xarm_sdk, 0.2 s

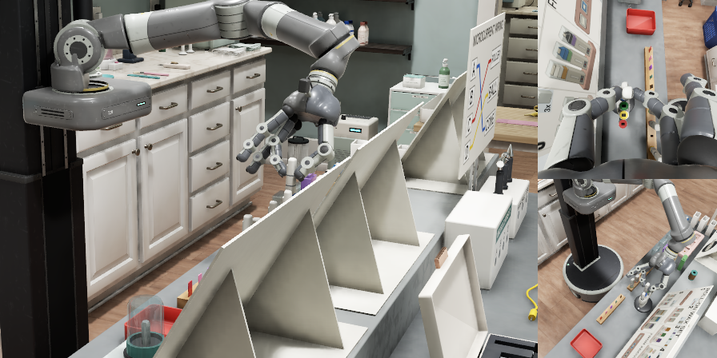R 734 -197 1078, -2 -60 -80, -100 -5 6, 12, tips 0 -19 175, 30 95 176, 0 16 177, -30 95 176. Camera 1469 -1715 1536, -44 85 -27, 88 47 2
arm.set_servo_cartesian([734.2, -197.4, 1078.0, 175.5, -36.9, -84.5])
arm.set_gripper_position(69)
arm.move_thumb(0.0, -19.2, 175.2)
arm.move_index(30.3, 94.8, 176.5)
arm.move_middle(0.0, 16.4, 177.3)
arm.move_ring(-30.3, 94.8, 176.5)

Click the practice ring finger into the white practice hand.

arm.set_servo_cartesian([735.0, -196.4, 1068.9, 176.0, -37.1, -84.6])
arm.set_gripper_position(3)
arm.move_thumb(0.0, -3.4, 169.1)
arm.move_index(30.3, 94.5, 176.6)
arm.move_middle(0.0, -7.6, 166.3)
arm.move_ring(-30.3, 94.5, 176.6)
